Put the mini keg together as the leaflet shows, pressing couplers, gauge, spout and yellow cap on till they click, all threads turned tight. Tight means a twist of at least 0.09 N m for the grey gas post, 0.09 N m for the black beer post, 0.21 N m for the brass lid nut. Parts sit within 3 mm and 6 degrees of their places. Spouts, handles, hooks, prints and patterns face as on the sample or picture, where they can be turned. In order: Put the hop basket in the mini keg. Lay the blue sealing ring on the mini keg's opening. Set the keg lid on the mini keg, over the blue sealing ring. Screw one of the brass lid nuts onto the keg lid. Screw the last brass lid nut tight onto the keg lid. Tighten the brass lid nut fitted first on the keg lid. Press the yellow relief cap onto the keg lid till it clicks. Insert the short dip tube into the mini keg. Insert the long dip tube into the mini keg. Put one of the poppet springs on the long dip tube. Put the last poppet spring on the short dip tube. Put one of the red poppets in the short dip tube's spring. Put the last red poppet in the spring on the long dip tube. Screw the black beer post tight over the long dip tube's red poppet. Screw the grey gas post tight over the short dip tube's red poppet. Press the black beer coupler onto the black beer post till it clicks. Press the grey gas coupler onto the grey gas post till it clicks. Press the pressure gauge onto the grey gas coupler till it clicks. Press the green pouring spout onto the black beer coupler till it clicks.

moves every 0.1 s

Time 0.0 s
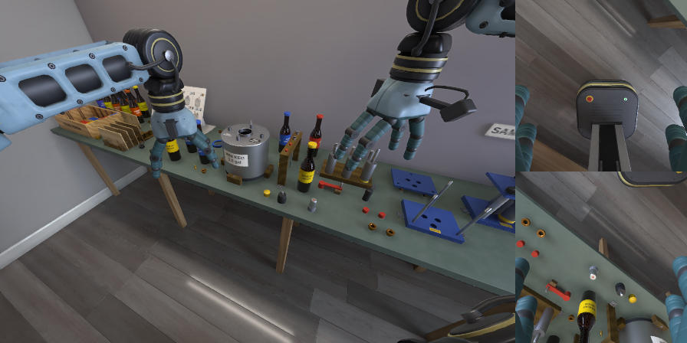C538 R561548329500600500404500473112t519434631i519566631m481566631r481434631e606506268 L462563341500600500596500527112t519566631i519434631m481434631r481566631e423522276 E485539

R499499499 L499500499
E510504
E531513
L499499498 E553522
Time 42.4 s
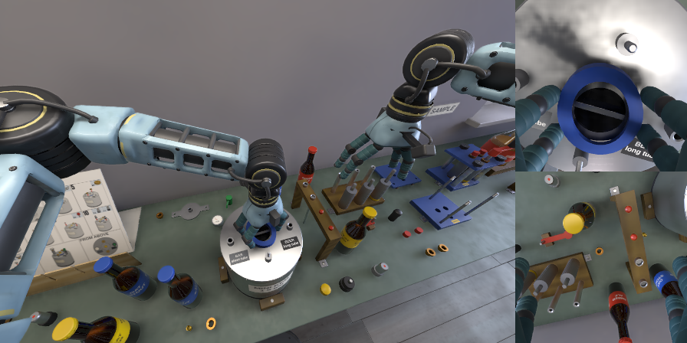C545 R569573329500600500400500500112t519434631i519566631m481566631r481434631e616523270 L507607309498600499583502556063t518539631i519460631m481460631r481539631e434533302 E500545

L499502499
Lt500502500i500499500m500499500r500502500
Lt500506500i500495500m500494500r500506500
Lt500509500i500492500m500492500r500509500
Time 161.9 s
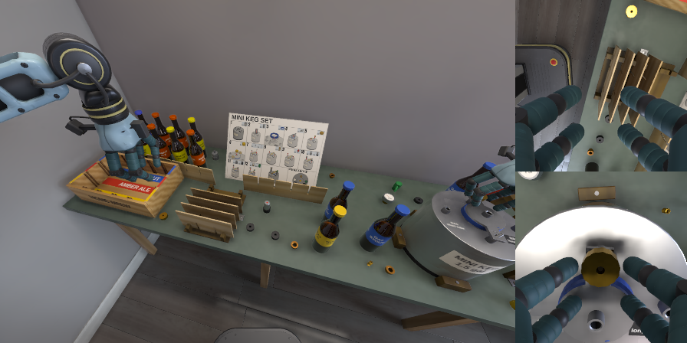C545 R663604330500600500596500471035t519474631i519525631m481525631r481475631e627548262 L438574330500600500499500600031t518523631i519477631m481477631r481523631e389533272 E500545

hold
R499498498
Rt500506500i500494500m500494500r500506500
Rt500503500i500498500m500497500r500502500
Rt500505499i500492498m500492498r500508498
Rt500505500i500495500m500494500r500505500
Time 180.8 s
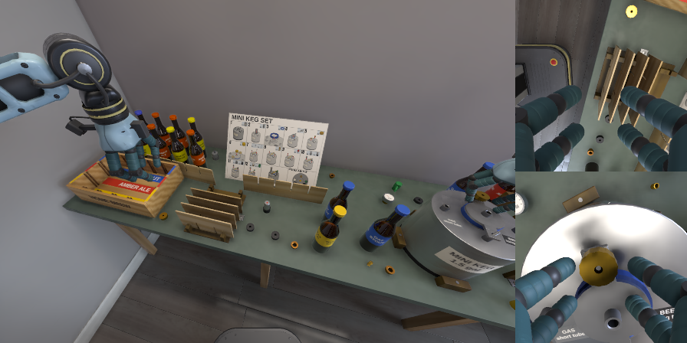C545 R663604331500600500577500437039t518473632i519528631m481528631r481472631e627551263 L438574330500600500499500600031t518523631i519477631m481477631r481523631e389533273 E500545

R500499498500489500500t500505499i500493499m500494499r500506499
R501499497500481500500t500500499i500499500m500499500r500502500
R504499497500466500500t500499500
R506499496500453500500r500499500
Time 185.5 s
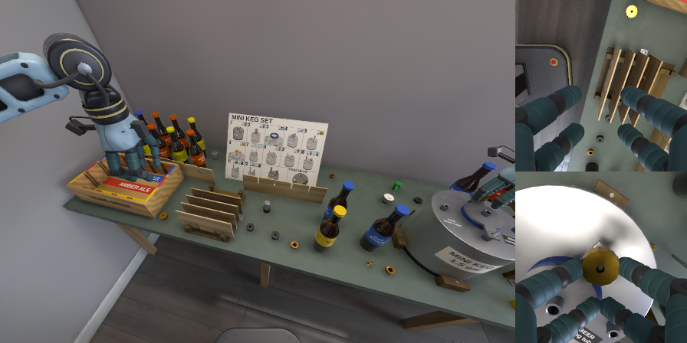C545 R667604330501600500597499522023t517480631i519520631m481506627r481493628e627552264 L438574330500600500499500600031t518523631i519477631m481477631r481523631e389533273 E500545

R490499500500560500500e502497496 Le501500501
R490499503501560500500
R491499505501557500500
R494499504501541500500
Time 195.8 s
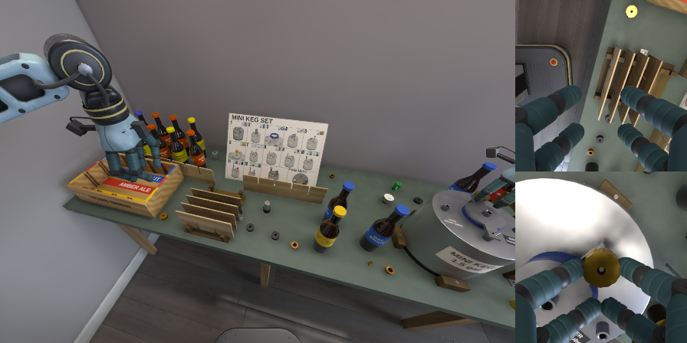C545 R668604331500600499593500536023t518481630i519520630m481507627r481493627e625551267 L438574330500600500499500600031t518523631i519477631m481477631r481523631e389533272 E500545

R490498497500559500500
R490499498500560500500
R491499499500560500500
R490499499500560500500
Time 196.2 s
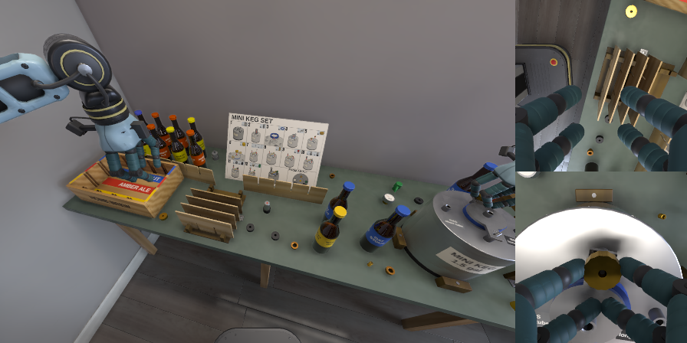C545 R665604330500600499595500468023t518482630i519521631m481507627r481493627e627552264 L438574330500600500499500600031t518523631i519477631m481477631r481523631e389533272 E500545

R492498500500549500500t501508497i499484494
R495499500500531500500
hold
Ri499485495
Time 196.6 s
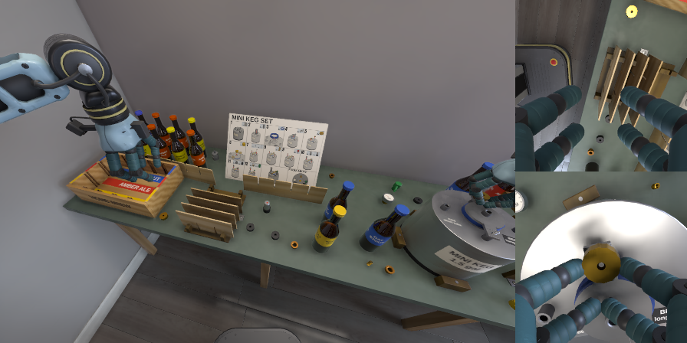C545 R663604331500600499578500437023t518481630i519520630m481507627r481493627e627552264 L439574330500600500499500600031t518523631i519477631m481477631r481523631e389533273 E500545

R500499501
hold
R500499501500503500500t501511496i499482494m500496498r500504498
R498499503500517500500t501513495i499479492m500494497r500507497
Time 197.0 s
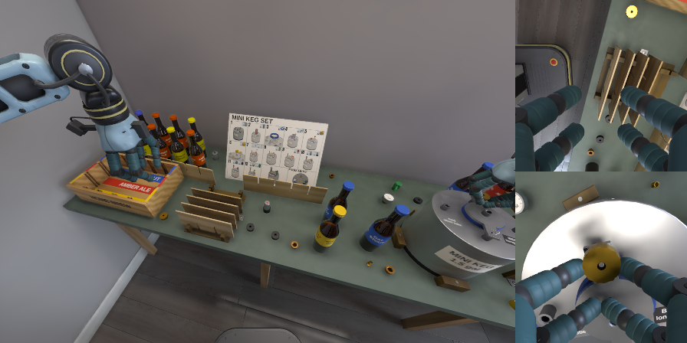C545 R663604331500600499576500435023t518481630i519520630m481507626r481493626e627552264 L439574330500600500499500600031t518523631i519477631m481477631r481523631e389533273 E500545

R497499505500533500500i499479492m500493497
R496499507501545499500i499479492r500506497
R497499507501547499500i499479492
R497499505500535500500t501510497i499482494m500497499r500503499
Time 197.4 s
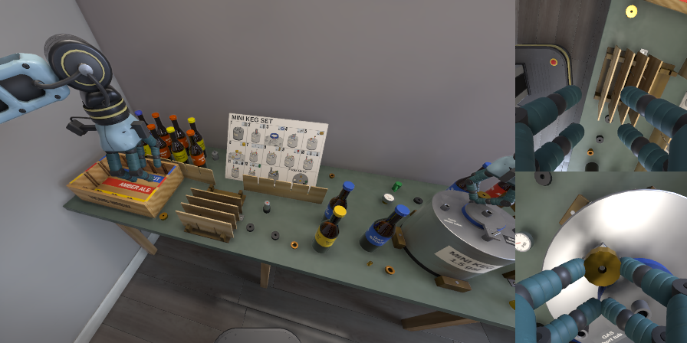C545 R662604333500600500537500407022t518482630i519520630m481506626r481494626e626552265 L438574330500600500499500600031t518523631i519477631m481477631r481523631e389533273 E500545

R497499502500519500500t501511496i499480492m500495497r500505497
Rt501512496i498478491m500494497r500506497
Ri498478491
Ri498478491
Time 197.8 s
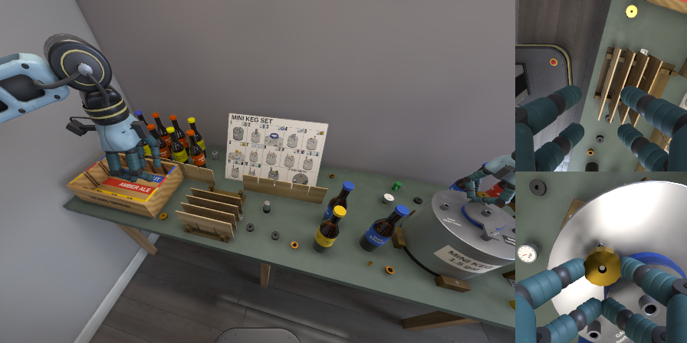C545 R662604334500600500528500404023t518482630i519521631m481506626r481494626e626552266 L438574330500600500499500600031t518523631i519477631m481477631r481523631e389533273 E500545

Ri498478491
Ri498478491
R499499500500507500500t501518493i498469485m500486492r500514492
R498499502500517500500t501519492i498467483m500484490r500516490
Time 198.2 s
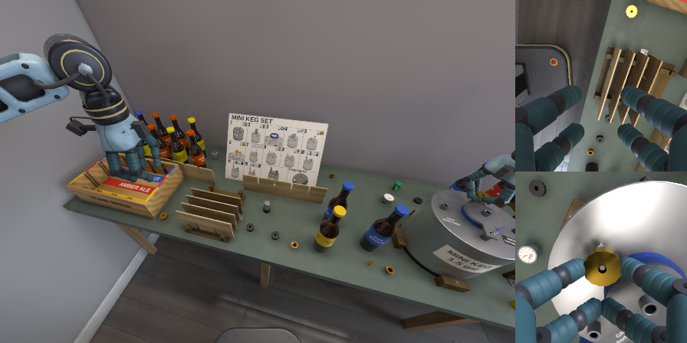C545 R662604334500600499524499403022t518482630i519520631m481505626r481494626e626552266 L438574330500600500499500600031t518523631i519477631m481477631r481523631e389533273 E500545

R498499503500527500500t501520491i498467482m500484490r500516490
R498499504500532500500i498467482e497496507 Le501500501
R498499504500528500500i498466482
R501499502500518499500t501518492i498467482
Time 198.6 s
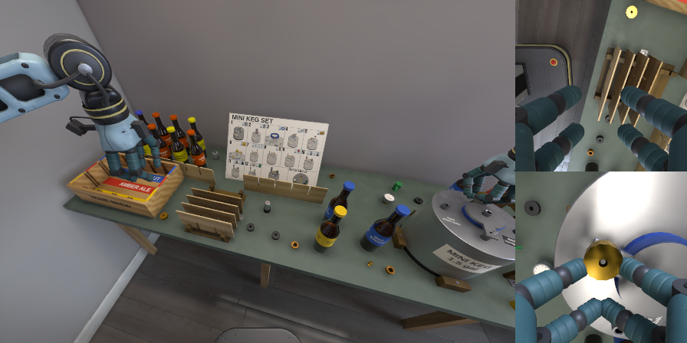C545 R661604335500600499493499400020t518483629i519520630m481505626r481495626e626551268 L439574330500600500499500600031t518523631i519477631m481477631r481523631e390533273 E500545

Ri498467483
R502499499501503500500i498467483
Ri498467483
Ri498467483
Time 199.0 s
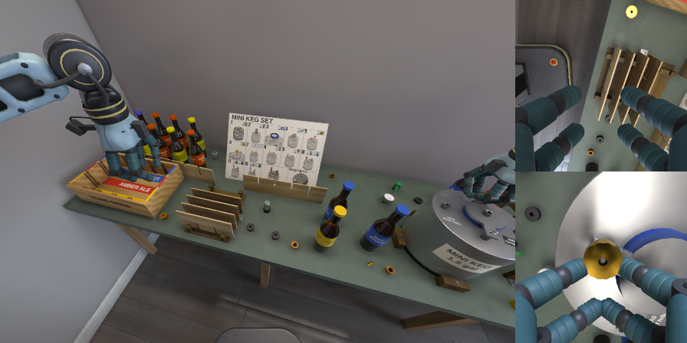C545 R662604335499600500489499401020t518483629i519519630m481505626r481495626e625551268 L439574330500600500499500600031t518523631i519477631m481477631r481523631e389533273 E500545

Ri498467483
R500499500500502499500i498467483
R501499502500516499500i498468483
R501499505500532499500i498468483
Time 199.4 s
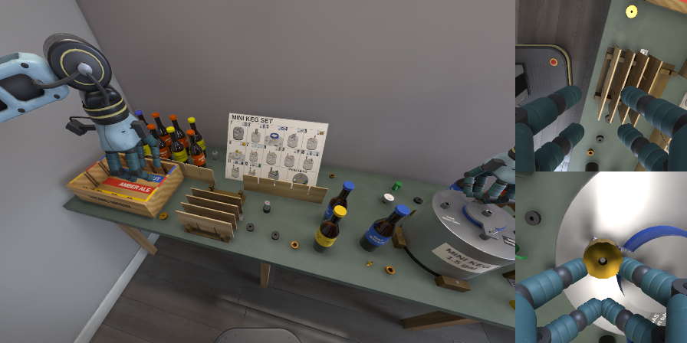C545 R662604336500600499479499402020t518483629i519519630m481505626r481495626e625551268 L439574330500600500499500600031t518523631i519477631m481477631r481523631e389533273 E500545

R503499506500545500500i498468483
R504499506500548500500i498467483
R505499503500537499500t500518493i498469483m500481489r500518489
Rt500518493i498472484r500519489
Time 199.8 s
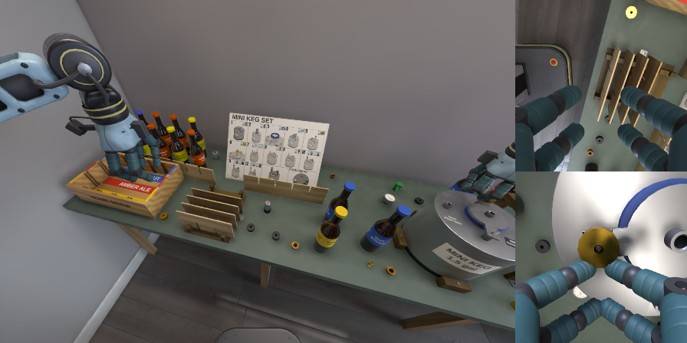C545 R662604338499600499436499423000t518493626i519504625m481505626r481495626e623551272 L439574330500600500499500600031t518523631i519477631m481477631r481523631e390533272 E500545

Rt500516493i500474486
Rt500511496i500485492m500480489r500521489
R504499496500501500500t500510496i500486493m500481490r500519490
R504500496t501509497i500488495m500483492r500517492
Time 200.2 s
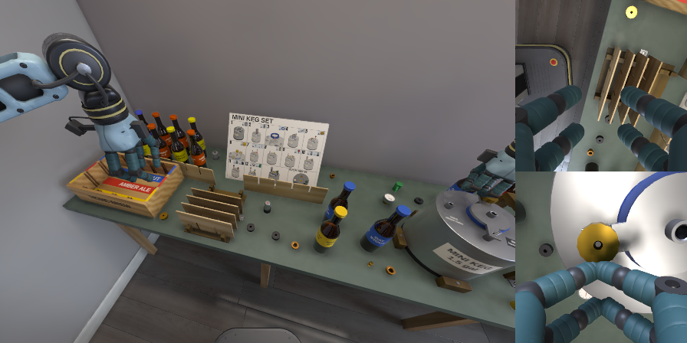C545 R662603338500600500433500425000t518495627i519501625m481505627r481495627e623551272 L439574330500600500499500600031t518523631i519477631m481477631r481523631e390533272 E500545

Rt501505498i500492497m500488494r500512494
Rt501501500i500498500m500493498r500507498
Ri500499500m500494498r500506498
Rt500496502i500505502m500501500r500499500
Rt500491503i500512504m500508502r500492502
Rt500489503i500514504m500511502r500489502
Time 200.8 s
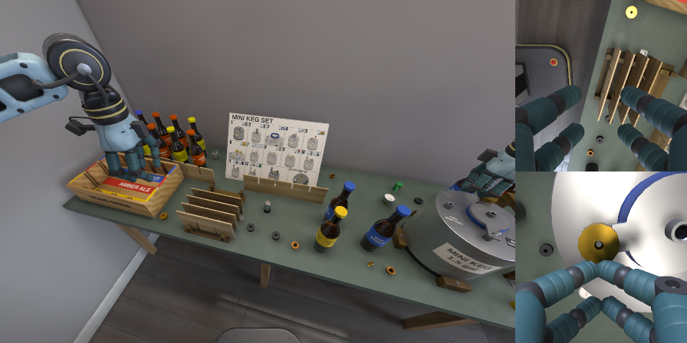C545 R662603338500600500433500425000t518493628i519503627m481507629r481493629e623551273 L439574330500600500499500600031t518523631i519477631m481477631r481523631e390533272 E500545

Rt500490502i500515504m500509502r500491502
Rt501493501i500513503
Rt501492501i500514503m500506501r500494501
Rt501494500i500509501
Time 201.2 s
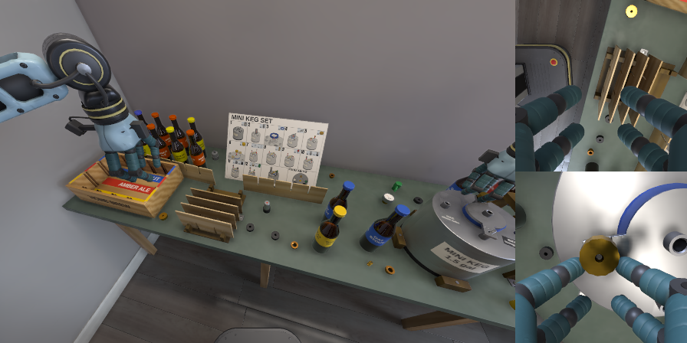C545 R663604338500600499433499426026t519479631i519521631m481517631r481483631e622551273 L438574330500600500499500600031t518523631i519477631m481477631r481523631e389533272 E500545

Ri500502500
Rt500501500i500497499
Rt499500500i500500499m500504500r500496500
Rm500504500r500496500
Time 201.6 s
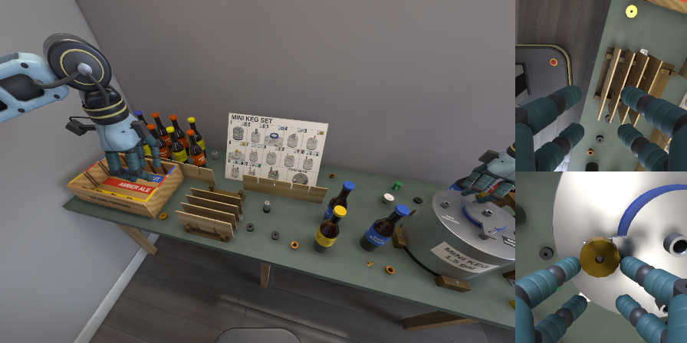C545 R663604338500600499433499426030t519476631i519523631m481521631r481480631e622551273 L438574330500600500499500600031t518523631i519477631m481477631r481523631e389533272 E500545

hold
hold
Rt500496500i500504500m500504500r500496500
Rr500496500
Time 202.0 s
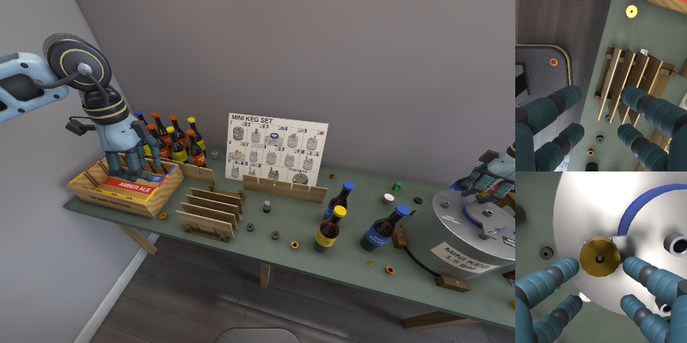C545 R663604338500600499433499426036t518474631i519526631m481526631r481474631e622551273 L438574330500600500499500600031t518523631i519477631m481477631r481523631e389533272 E500545

hold
Ri500501500
Rt500496500i500504500m500505500r500496500
Rm500504500r500496500
hold
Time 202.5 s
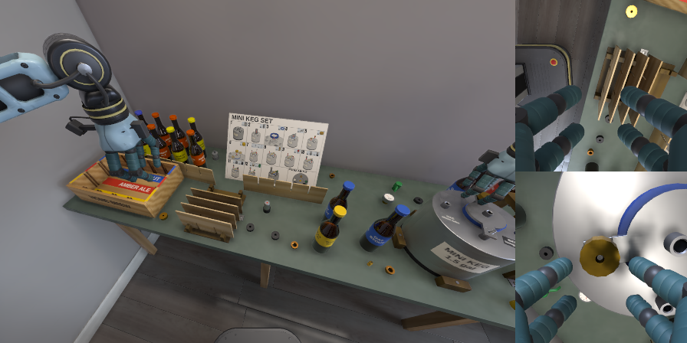C545 R663604338500600499433499426045t518469631i519530631m481530631r481470631e622551273 L438574330500600500499500600031t518523631i519477631m481477631r481523631e389533272 E500545

hold
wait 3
R502499496
R504499494t500505500i500495500m500495500r500505500
R504499493500498500500
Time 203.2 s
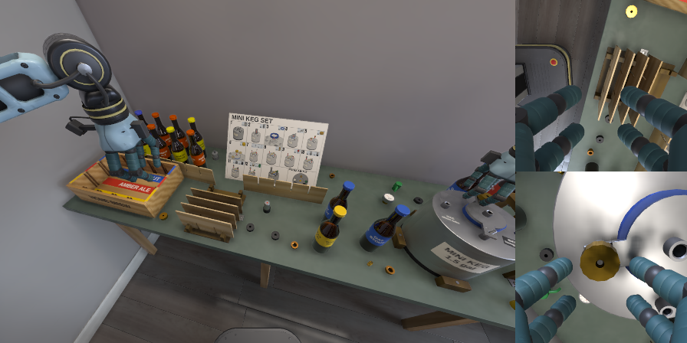C545 R664604337500600499433499425042t518471631i519529631m481529631r481471631e623551273 L438574330500600500499500600031t518523631i519477631m481477631r481523631e389533272 E500545

R502499495500495500500t500505500i500495500r500505500
R499499496500489500500t500504499i500495499m500494499r500506499
R497499496501480500500t500511497i500484496m500484496r500516496
R496499494501463500500t501500500i500499500m500499500r500501500
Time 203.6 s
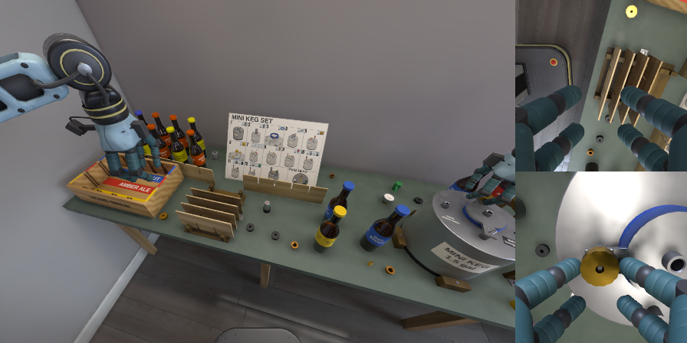C545 R664604336500600500446499416026t518478630i519520630m481519630r481481630e623551271 L438574330500600500499500600031t518523631i519477631m481477631r481523631e389533272 E500545

R496498491501446500500t500497501i500503501m500504501r500496501
R497498489500434500500i500506502
R499499487500429500500
R501499488500428500500i500501500
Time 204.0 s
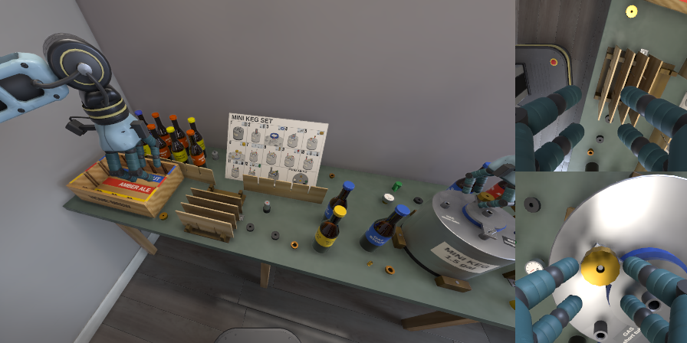C545 R664604333500600500519500402035t518474631i519526631m481525631r481475631e626551266 L438574330500600500499500600031t518523631i519477631m481477631r481523631e389533272 E500545

R503499488500428500500
R505499490500428500500
R507499491500427501500
R509499493500427501500
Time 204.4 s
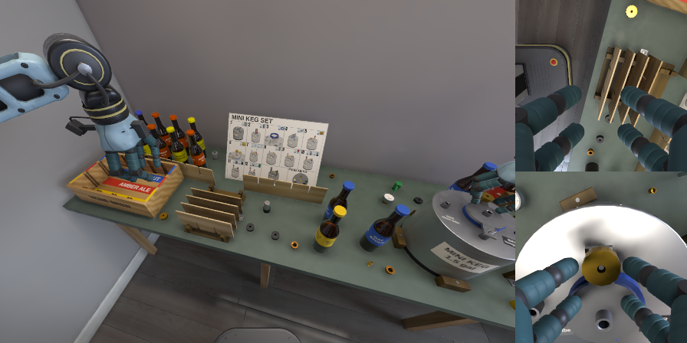C545 R666604330500600500586500450035t518474631i519525631m481525631r481475631e627552264 L438574330500600500499500600031t518523631i519477631m481477631r481523631e389533273 E500545

R510499495500427501500
R510499498501428500500
R510499500501428500500
R509499502500428500500
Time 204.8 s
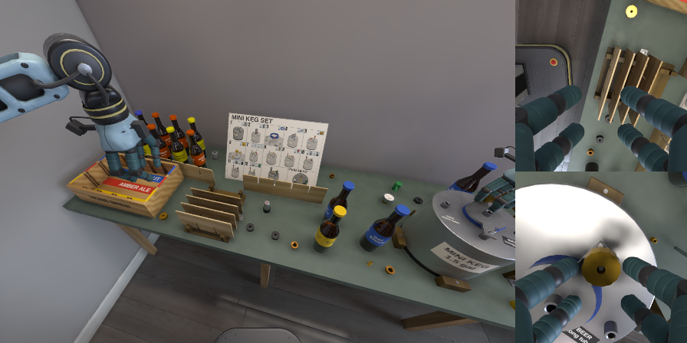C545 R670604329500600500595500532035t518474631i519525631m481525631r481475631e626552266 L438574330500600500499500600031t518523631i519477631m481477631r481523631e389533272 E500545

R508499503500431499500
R504499503500451499500
R501499501500473499500
hold
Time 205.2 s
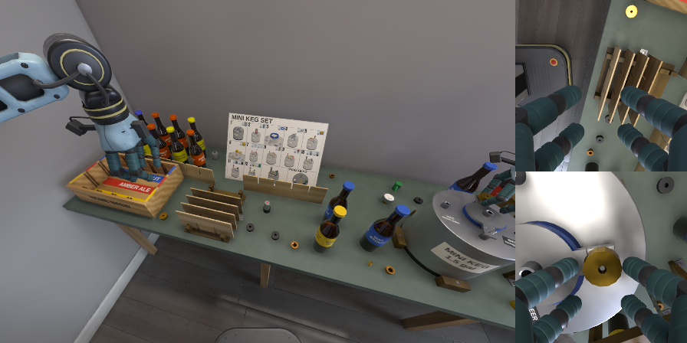C545 R671604330500600500565500576035t518474631i519525631m481525631r481475631e624552270 L438574330500600500499500600031t518523631i519477631m481477631r481523631e389533272 E500545

hold
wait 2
R499499500
R499498500t500506500i500495500m500494500r500506500e498496503 Le501499501
R499498500t500503500i500498500m500498500r500502500
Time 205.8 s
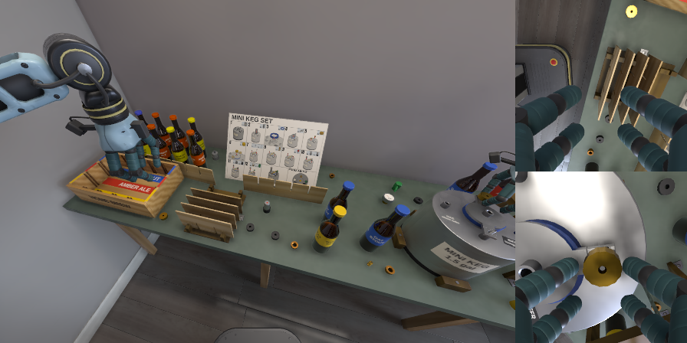C545 R671604330501600499564500577033t518476631i519524631m481524631r481476631e624552270 L438574330500600500499500600031t518523631i519477631m481477631r481523631e389533272 E500545

Rt500505498i500492498m500492498r500508498
Rt500505500i500495500m500495500r500505500
Rt501500500i500501500
Rm500497501r500503501
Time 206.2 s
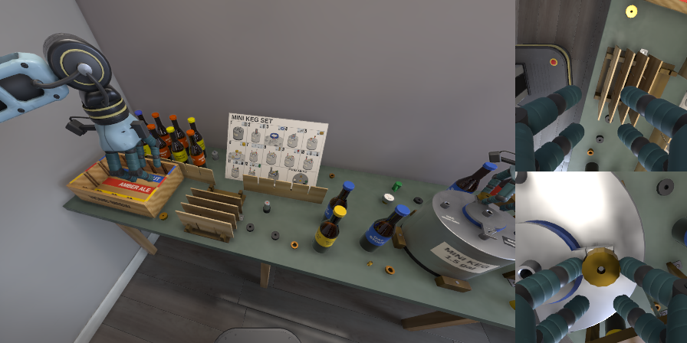C545 R671604331501600500564500577027t518479631i519522631m481518631r481482631e624551270 L438574330500600500499500600031t518523631i519477631m481477631r481523631e389533272 E500545

Rt500501500i500499500m500498500
Rt500506499i500492498m500494498r500505498
Rt500510497i500486496m500489495r500511495
Rt500512496i500483494m500486494r500514494
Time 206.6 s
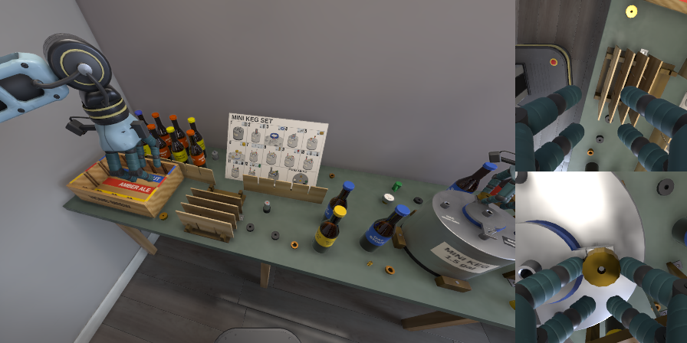C545 R671604331501600499564500577025t519480631i519521631m481510628r481490628e624551270 L438574330500600500499500600031t518523631i519477631m481477631r481523631e389533272 E500545

R499499499501501500500
R499499499501503500500t500512496i500483494
R499499498500507500500
R499499498500513500500
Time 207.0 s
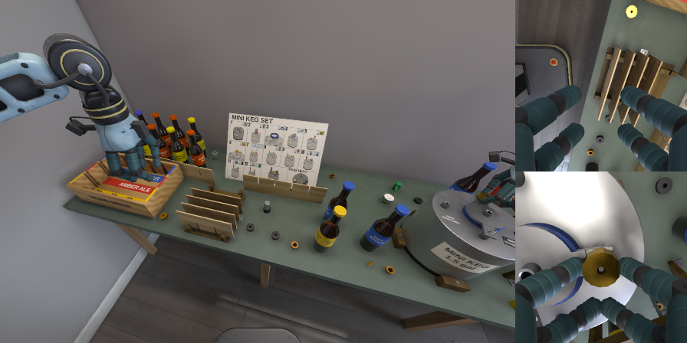C545 R671604331500600500568500573024t519480631i519520631m481506627r481494627e624551270 L439574330500600500499500600031t518523631i519477631m481477631r481523631e389533272 E500545

R498499497500517500500
R498499497500514500500
hold
R500499498
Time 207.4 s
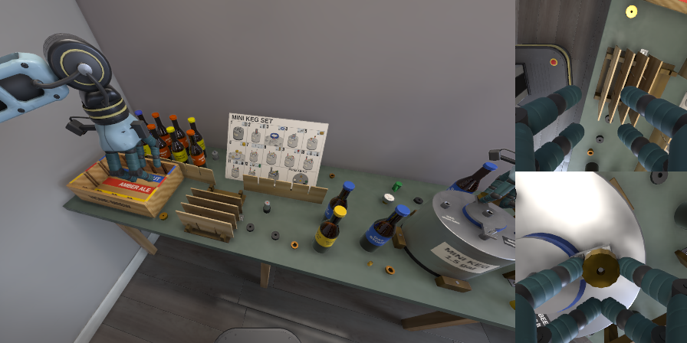C545 R671604330500600500577500564024t519480631i519520630m481506627r481494627e625551269 L439574330500600500499500600031t518523631i519477631m481477631r481523631e389533272 E500545

hold
hold
hold
R497499497500520500500
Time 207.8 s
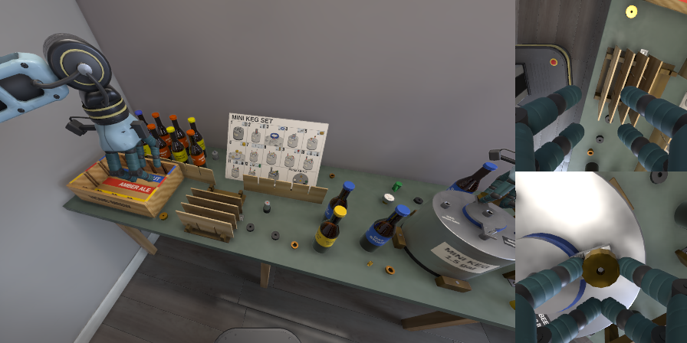C545 R671604330500600500578500562024t519480631i519520630m481506627r481494627e625551269 L439574330500600500499500600031t518523631i519477631m481477631r481523631e389533272 E500545

R494499495500539500500
R492499495501554500500
R490499497501558500500
R490498499501559500500
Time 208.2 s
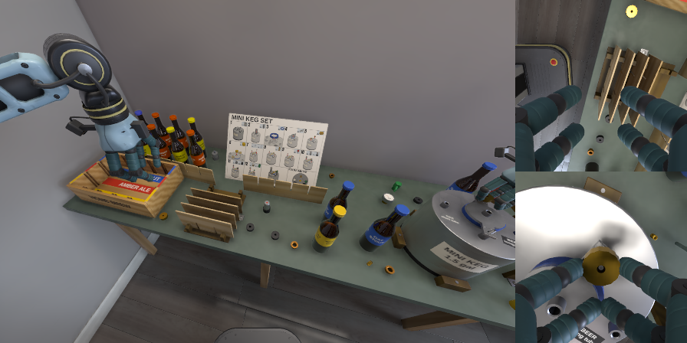C545 R668604329500600500600500508024t518480631i519520631m481506627r481494627e626551265 L438574330500600500499500600031t518523631i519477631m481477631r481523631e389533273 E500545

R490499501500560500500
R490499502500560500500
R491499502500557500500
R494499501500540500500t500506498i500488496m500500501r500500501
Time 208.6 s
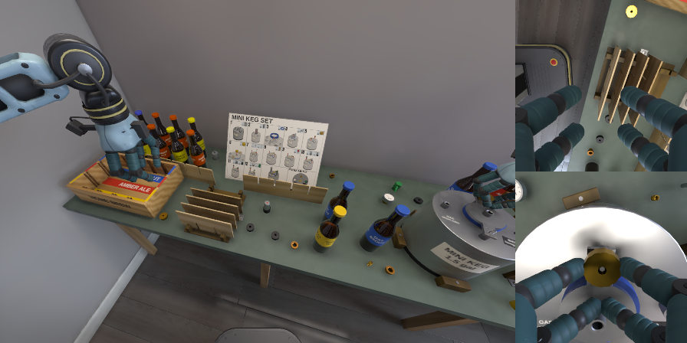C545 R665604330500600500583500444023t518481630i519520631m481506627r481494627e627552264 L439574330500600500499500600031t518523631i519477631m481477631r481523631e389533272 E500545

R496499500500522500500t500508498i499487496m500499500r500501500
R498499500t501509497i499485495m500497499r500503499
Rt501511496i499483494m500495497r500505497
Ri499483494
Rt501511497i499483494m500495498
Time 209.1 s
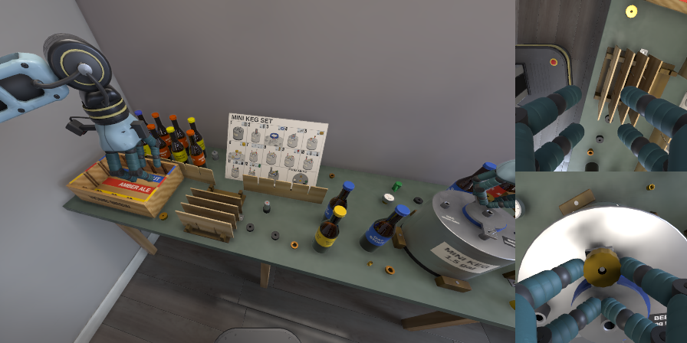C545 R665604330500600500576500435024t518481630i519521631m481506627r481494627e627552264 L438574330500600500499500600031t518523631i519477631m481477631r481523631e389533272 E500545

R498499499500510500500t501516494i499475489m500488494r500512494
R496499501500526500500t501519493i499471487m500485492r500515492
R495499504500541500500t501519492i499471486m500485491r500516491
R494499505500549500500i499471487
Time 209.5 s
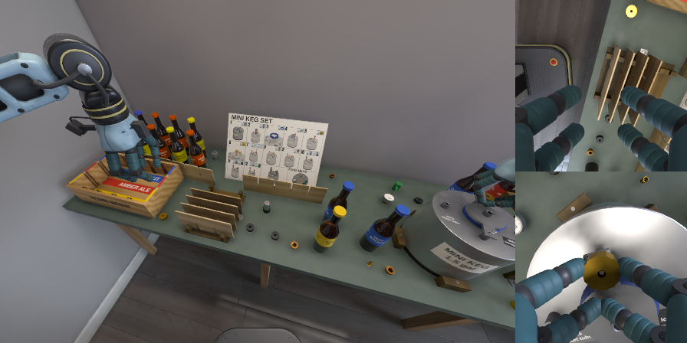C545 R665604331500600500564500423022t518482630i519520630m481505627r481494627e626552264 L438574330500600500499500600031t518523631i519477631m481477631r481523631e389533272 E500545

R493498504500542500500i499472487e497497506 Le501499501
R494498502500527500500i499472487
Rt501517493i499471486
Ri498471486
